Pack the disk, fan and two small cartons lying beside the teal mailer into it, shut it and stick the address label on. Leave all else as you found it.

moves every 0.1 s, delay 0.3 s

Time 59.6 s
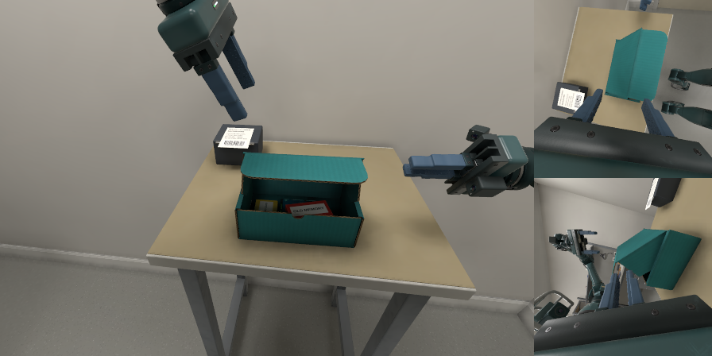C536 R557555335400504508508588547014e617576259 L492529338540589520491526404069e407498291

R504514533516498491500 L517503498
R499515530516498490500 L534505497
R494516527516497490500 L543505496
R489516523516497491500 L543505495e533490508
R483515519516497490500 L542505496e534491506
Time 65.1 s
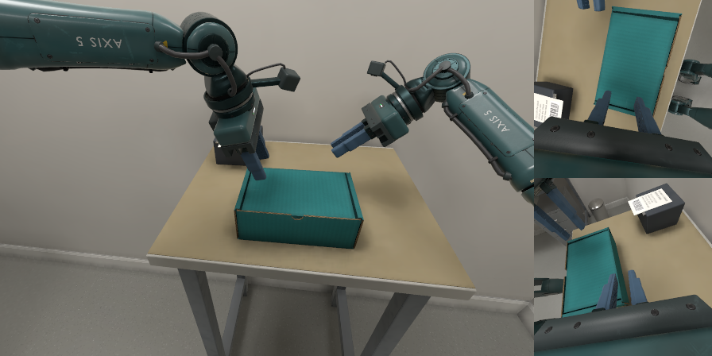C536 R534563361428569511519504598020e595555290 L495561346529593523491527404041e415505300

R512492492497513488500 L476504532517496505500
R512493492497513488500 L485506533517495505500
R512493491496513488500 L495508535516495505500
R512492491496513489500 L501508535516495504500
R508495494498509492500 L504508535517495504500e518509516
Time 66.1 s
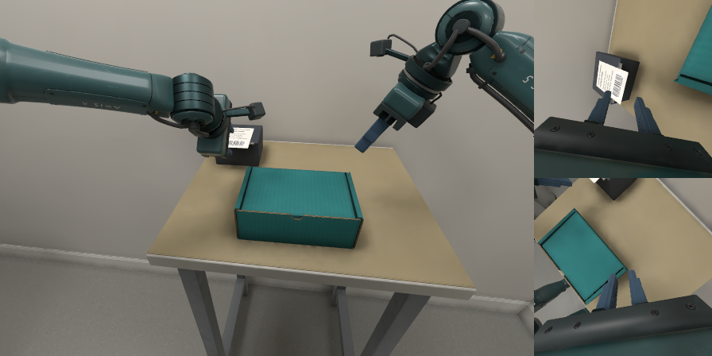C536 R544556354465590525557500582020e603543287 L477567380508566575494575434041e411509301

L500500500
hold
L500501502
L501508510
L502515518
L502518521
L501516519
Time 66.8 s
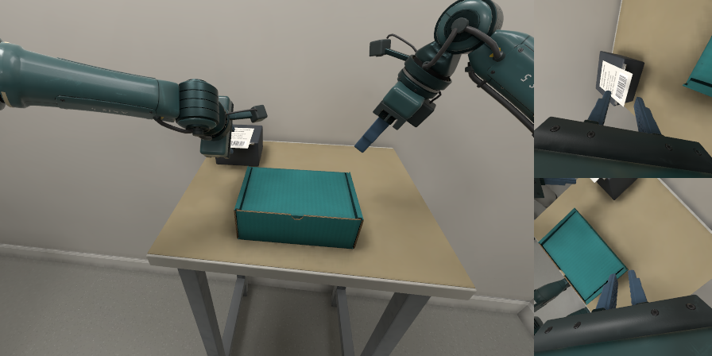C536 R544556354465591524557500582020e602543287 L477567382507564577495577436041e413510302

L501510511
hold
hold
L500500500
L500500501500500500460
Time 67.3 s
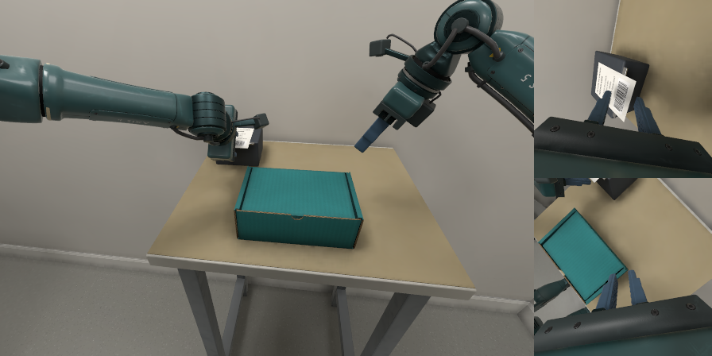C536 R544556354465591524557500582020e602543287 L478574390507564576495577436041e417515306

hold
hold
hold
hold
hold
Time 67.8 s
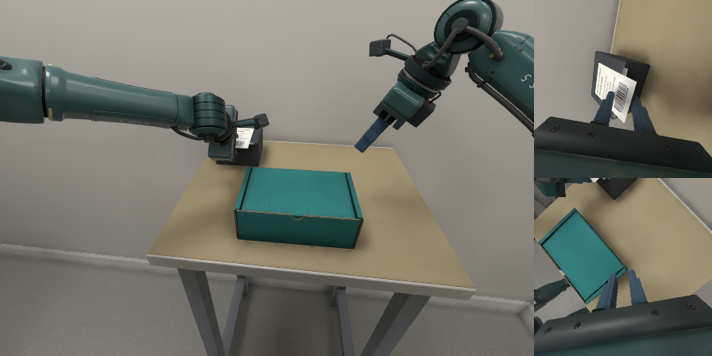C536 R544556354465590524557500582020e602543287 L478574391507564576495577436026e417516307

hold
hold
L499510498498500501500
L499501500504500500500
L500490502509500499500
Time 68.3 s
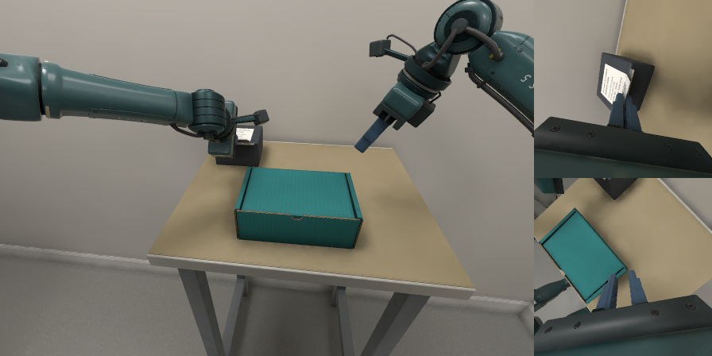C536 R544556354465590524557500582020e602543287 L478571392507562578495579439002e417515307

L500479504513500499500e496497497
L501467507516500499500e497495497
L504469504516500499500e497498498
L507470497516501498500e496499498
L515475482514503498500e497498498
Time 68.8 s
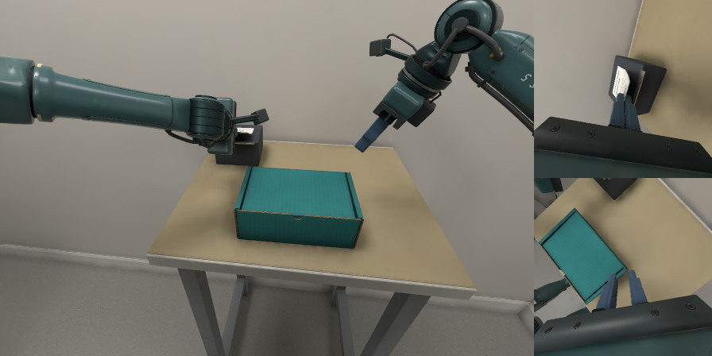C536 R544556354465590524557500582020e602543287 L478565393508548587496588452000e415515306

L523482468511503499500e500497499
L527491461507502499500e507495501
L528498459
L527501458
L527503457
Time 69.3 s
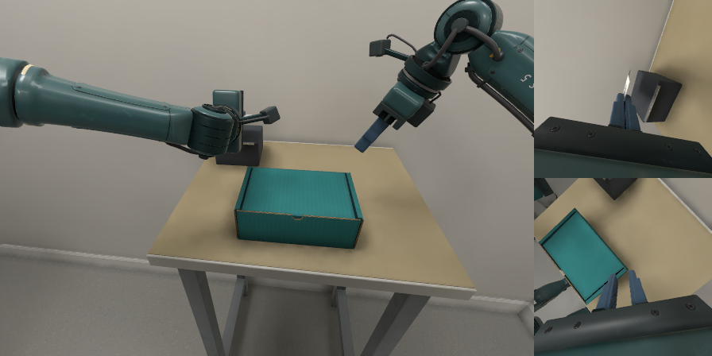C536 R544556354465590524557500582020e602543287 L486553384512525596497597475000e414514305

L527502457e525492505
L527503458e529493505
L527503458498500501500e531493504
L525506457496499501500e533495503
L524506456494498500500
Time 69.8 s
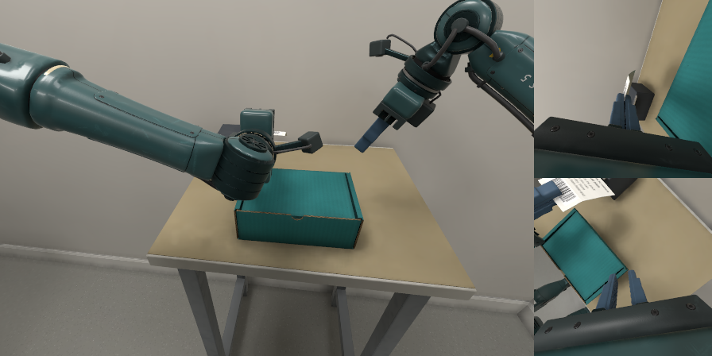C536 R544557354465591524557500582020e602543287 L500553361512524596498597476000e424511307

L522507458493498501500
L515505472495499501500
L506503488498499500500
L501501498
hold
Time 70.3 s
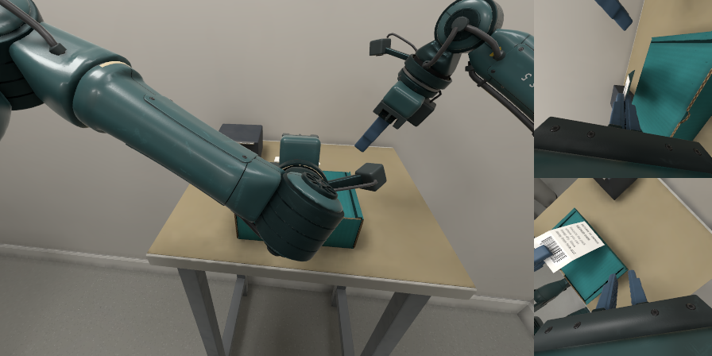C536 R544556354465590524557500582020e602543287 L513556338510533594497594467000e443508308

hold
hold
hold
hold
L500500501
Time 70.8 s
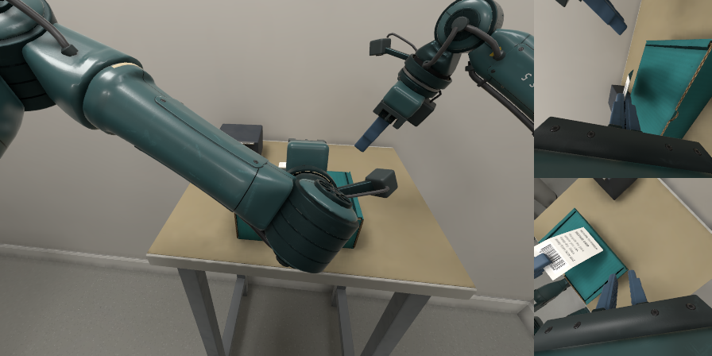C536 R544556354465590524557500582020e602543287 L514556338509533594498594467000e444508308

hold
hold
hold
R482507500 L500508500
R463514501500501500500 L500516500
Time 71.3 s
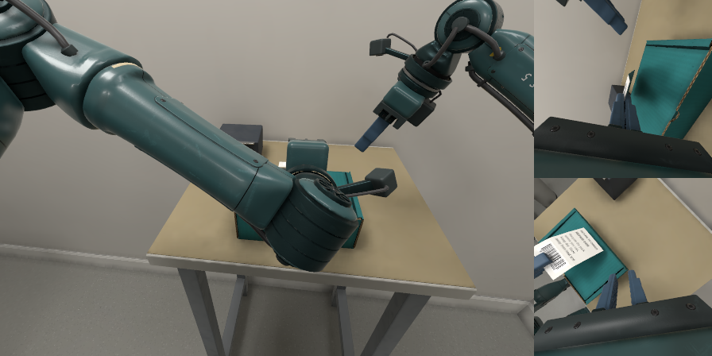C536 R544556354465591524557500582020e602543287 L514556338509533594498594467000e444508308

R453518501 L499519498
R455517501 L499518495
R457517501 L499518493e511501500
R461517502500501500500 L499517494e513494497
R470518502 L500511496e509495498
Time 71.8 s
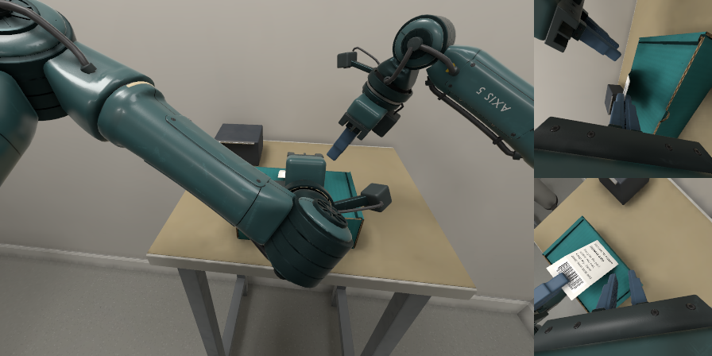C536 R529562354465591524558500582020e597545291 L514562337509533594498594467000e445511310

R480518501 Le504497499
R491515501
R497510500
R500506500
hold
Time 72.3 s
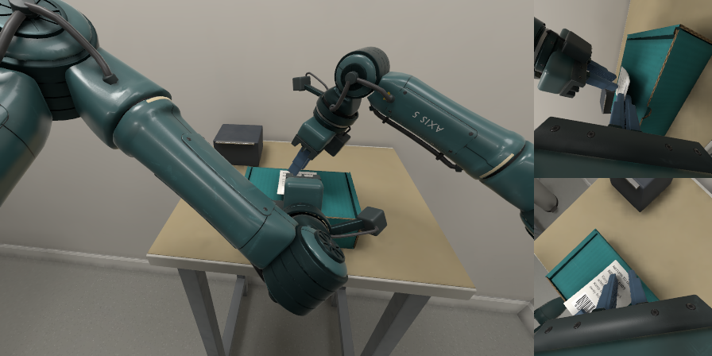C536 R513571355466591524558500581020e586548296 L513568335509533594498594467000e450511309

hold
L500500500499500500514
hold
hold
hold
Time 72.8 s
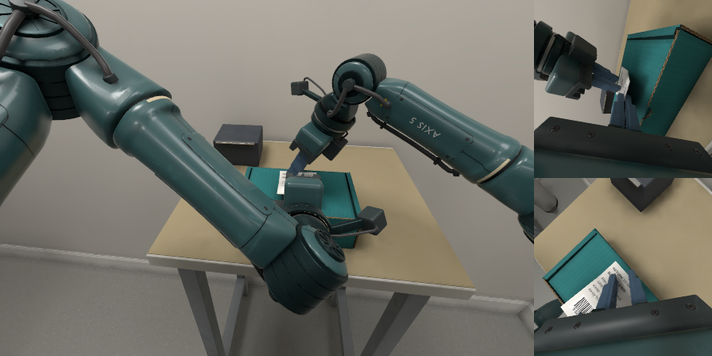C536 R513572355465590525558500581020e586549296 L513568335509533594498594467000e450511309

L499499493
R500503500 L498498482
L499504474498500501500e515490494
L502514470492500501500e519493494
L504523474490500501500
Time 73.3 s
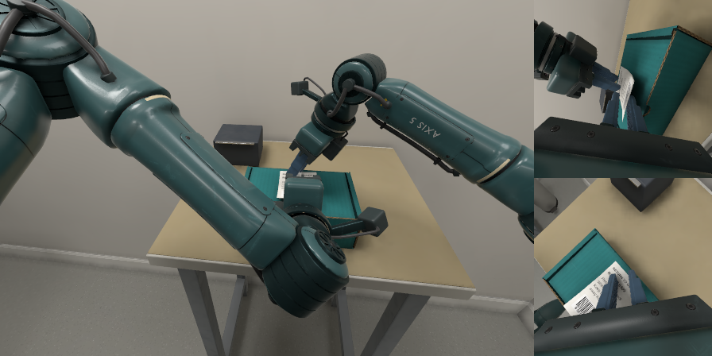C536 R513572355465590525558500581020e586549296 L513568333509534594498594466014e450511309

L503530484491500501500
L503529496494500501500
L502521506
R500503495 L501511509
R499503487
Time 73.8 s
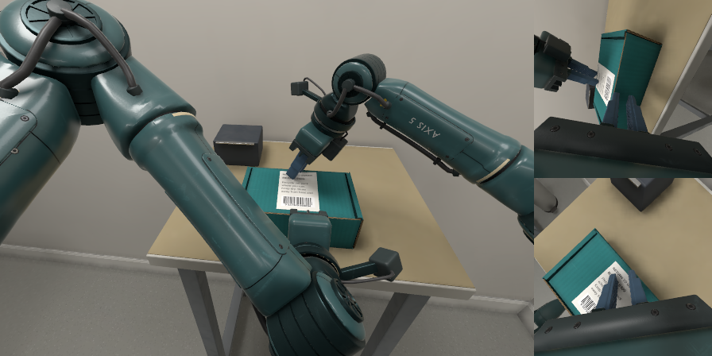C536 R513572355465590525558500581020e586549296 L514578321509545589496589455014e458512309

R499503480 L500501501
R499503477e509508495
R498502476
R498502477
R498502478
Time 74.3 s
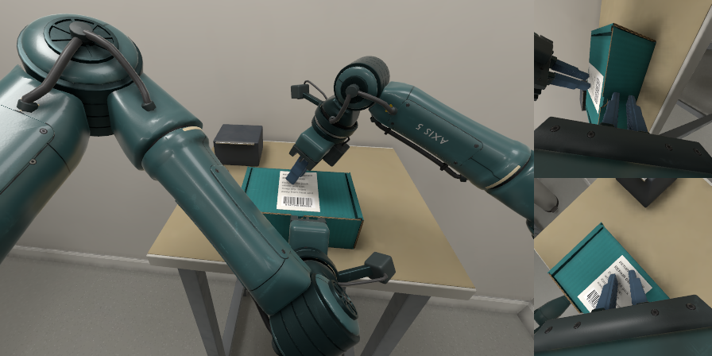C536 R513573350465590526558499581021e588550295 L515582324509546588496589454014e458515310

R498502478
R498501478
R498501478
R498497481 L500500498
R499490486 L499500494
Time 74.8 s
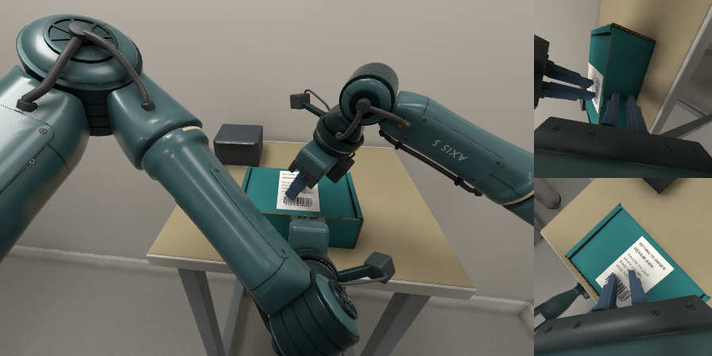C536 R512573338465590525558500581021e592552292 L515582324509546588496589454014e458515310

R499487493 L499500492
R500492497 L500500495
hold
hold
hold
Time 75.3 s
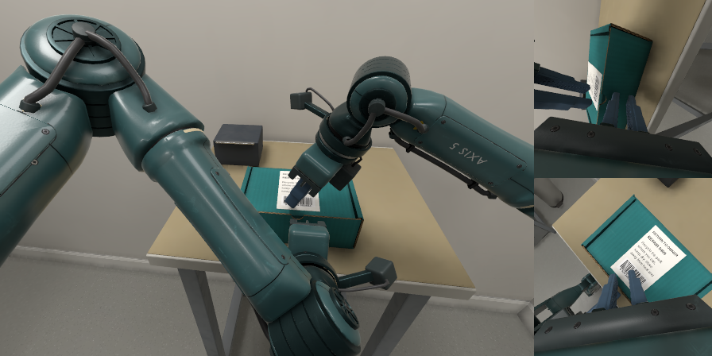C536 R511570331465591525558500581020e594551292 L514582322509546588496589454014e459515310

hold
hold
L500500499
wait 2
L500501500
hold
R501497500500500500540 L499499499500500499516
R506484498501501501500 L489492490497498497500e492490498
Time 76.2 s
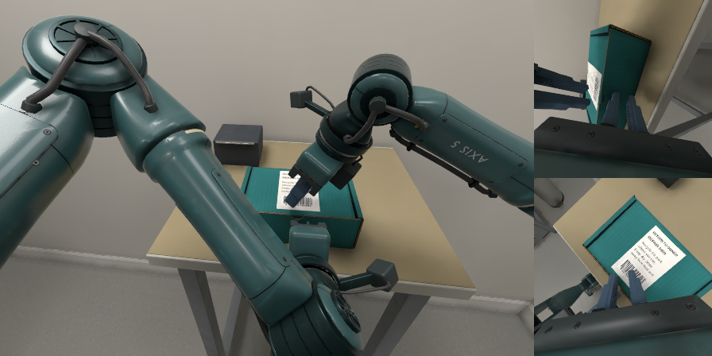C536 R511570330465591524558500581020e594551292 L515582321509546588496589454014e459515309

R515471496502502502500 L478485483494496495500e483477494
R527470491503504503500 L471478486491495492500e463474494
R537476488504506504500 L468474495489495490500e442480495
R541479488504507505500 L469470503487495489500e427486491
R541479488504507505500 L471466507487496489500e421494486
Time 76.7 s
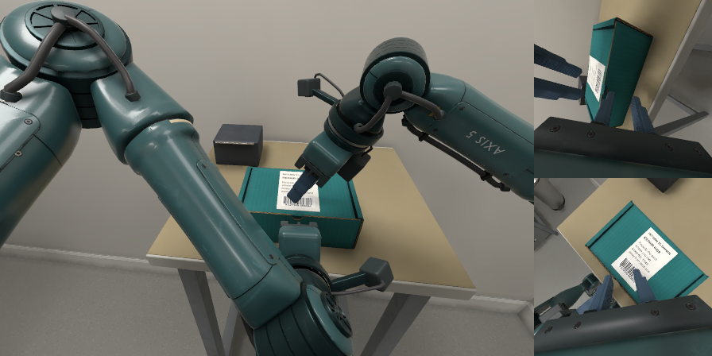C536 R514563330464590526559500580041e596548291 L510579317509550586501587450030e456511308

R542479487504507505500 L471466507488496489500e422504483
R539481488504506505500 L468469506488496489500e426510477
R526488492503504503500 L466473504488497488500e429514469
R512495496 L466477503489498489500
L476486502492498493500
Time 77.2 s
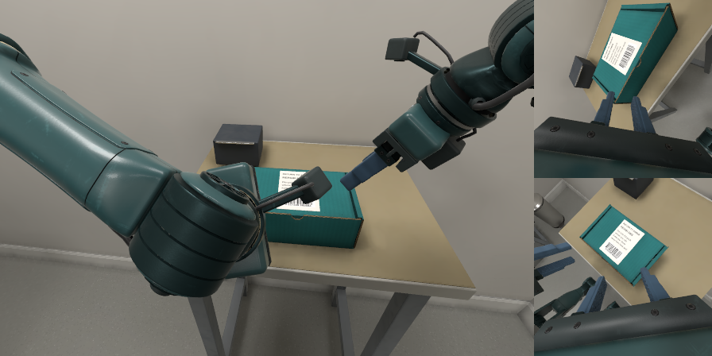C536 R535551323461584537569500573060e614547277 L494563318514566574521571433030e419506303

L489494501496499497500
R501500501
hold
hold
hold
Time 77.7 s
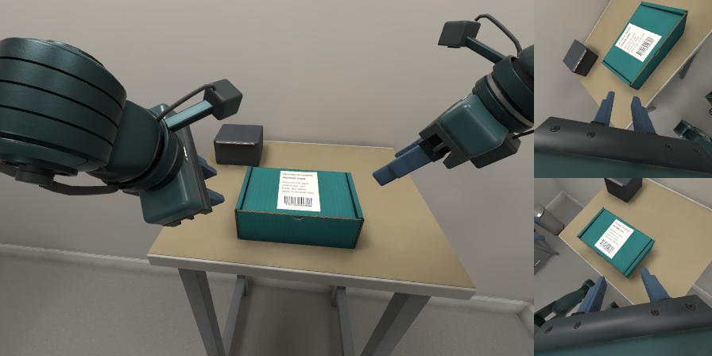C536 R542548321460582541571500570060e619547270 L480553319523574563533555423030e393512290

hold
hold
hold
hold
hold
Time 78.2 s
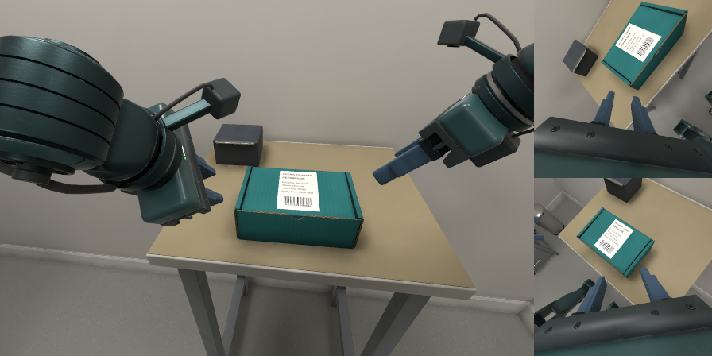C536 R542548321460582541571500570060e619546270 L480553319522574563533555424030e393512290

hold
hold
hold
hold
hold
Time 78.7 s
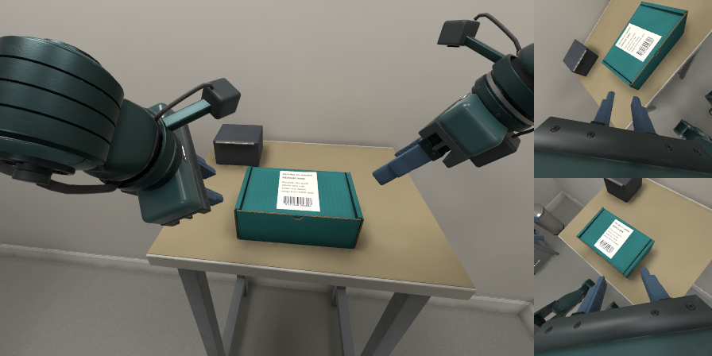C536 R542548321460582541571500570060e619546270 L480553319522574563534555424030e393512290

done
